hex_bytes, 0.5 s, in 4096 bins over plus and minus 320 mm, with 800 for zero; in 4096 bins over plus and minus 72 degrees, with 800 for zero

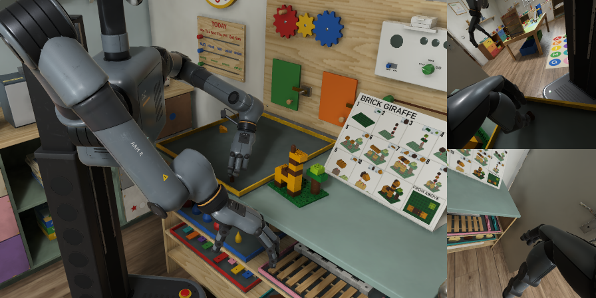R 36 593 672, 0 100 0, 99 0 -12, 96, tips 17 -13 122, 29 106 123, 6 107 125, -18 107 121. L 25 712 1198, -16 99 0, 12 2 99, 21, tips 16 -28 123, 25 -66 125, 6 -66 124, -13 -40 67. Base. Camera 1464, -1 47 89, 100 1 0

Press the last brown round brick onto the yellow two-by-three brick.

80080080080080080000080080080080080080080080080080080080080C822815800800800B0B800800800800800800800800800800800800800800800
